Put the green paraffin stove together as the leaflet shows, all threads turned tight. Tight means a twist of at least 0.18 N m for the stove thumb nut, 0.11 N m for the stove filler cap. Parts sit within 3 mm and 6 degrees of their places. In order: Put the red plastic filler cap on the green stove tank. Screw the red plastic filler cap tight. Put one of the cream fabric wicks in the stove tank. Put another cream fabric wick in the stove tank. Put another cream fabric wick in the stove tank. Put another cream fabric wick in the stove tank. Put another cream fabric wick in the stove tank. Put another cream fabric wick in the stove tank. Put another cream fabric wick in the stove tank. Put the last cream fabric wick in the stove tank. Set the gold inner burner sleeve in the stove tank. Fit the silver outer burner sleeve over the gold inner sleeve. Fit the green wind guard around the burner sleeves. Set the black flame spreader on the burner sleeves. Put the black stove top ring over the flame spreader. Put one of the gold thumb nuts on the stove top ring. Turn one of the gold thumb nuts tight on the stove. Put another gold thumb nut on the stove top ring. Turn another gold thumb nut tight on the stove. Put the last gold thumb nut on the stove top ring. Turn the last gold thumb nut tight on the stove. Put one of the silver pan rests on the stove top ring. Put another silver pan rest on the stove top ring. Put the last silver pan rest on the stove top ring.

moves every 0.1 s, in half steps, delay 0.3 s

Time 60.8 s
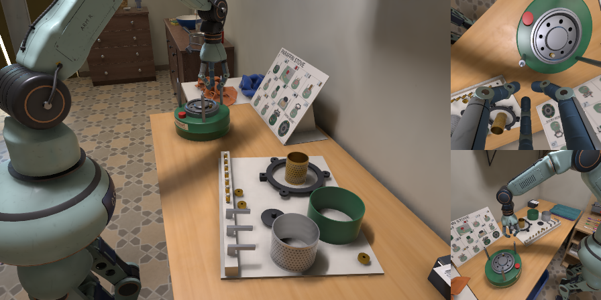C532 R490605519498600499579502561023t500480646i517509647m483510647e442500459

R525530398500516500500
R523540399499516499500
R522550409499516499500
R516568432500512500500
R511578457500508500500
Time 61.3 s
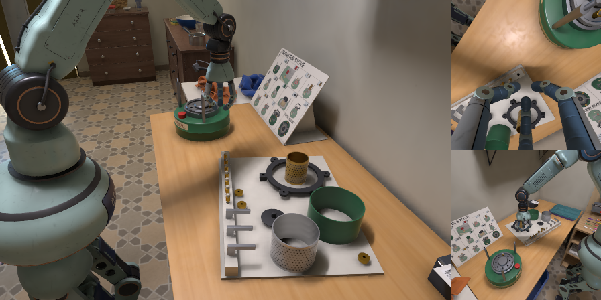C532 R497613490499600500588500548023t500480646i517509647m483510647e445495447

R507570479
R503548494
R499526499
hold
hold
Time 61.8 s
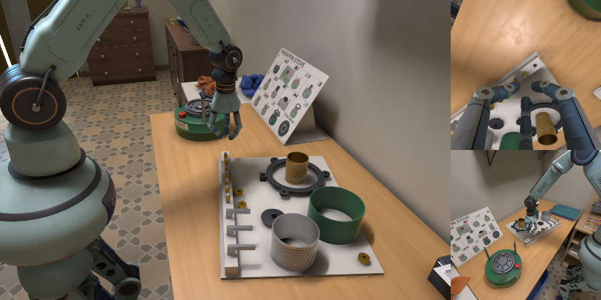C532 R500631477499600500591501541023t500480646i517509647m483510647e454501447

hold
R499516501
R497534500
R497548500
R499554499
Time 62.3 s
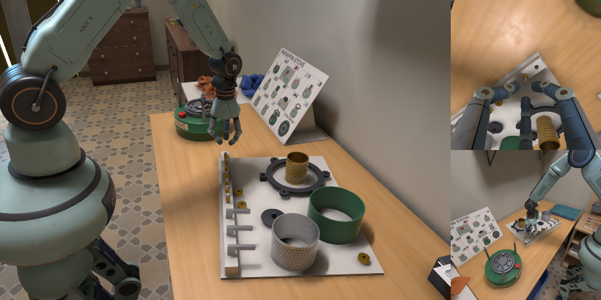C532 R499633477500600500591500541023t500480646i517509647m483510647e455502447

R499546499
R500534500
R500518500
hold
R500500500
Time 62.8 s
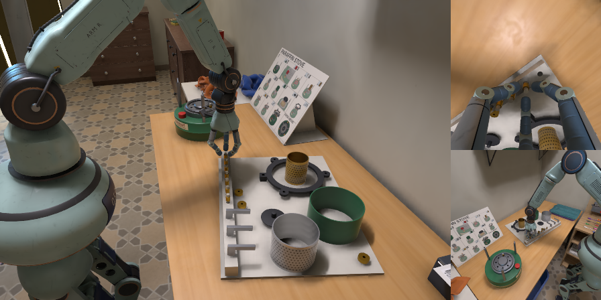C532 R499645476499600500591501541023t500480646i517509647m483510647e460510451

hold
Rt500505500i495498500m505497500
hold
Ri495497500m505497500
Rt500505500i495497499m505497499
Rt500503499i495497498m505497498
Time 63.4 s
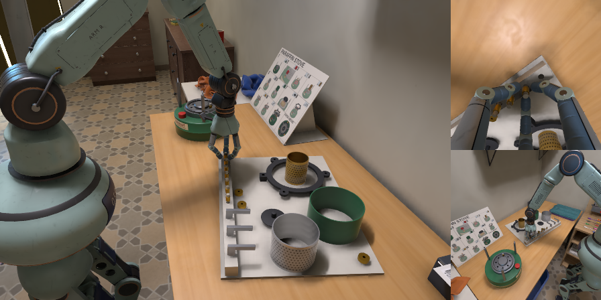C532 R499647477500600500591500541017t500484646i514508647m486508647e460510451

Rt500512494i484491490m516491490
Rt500521487i474485479m527485479
Rt500522486i472484478m528484478
Ri474485479m527485479
Rt500522486i473484478m528484477
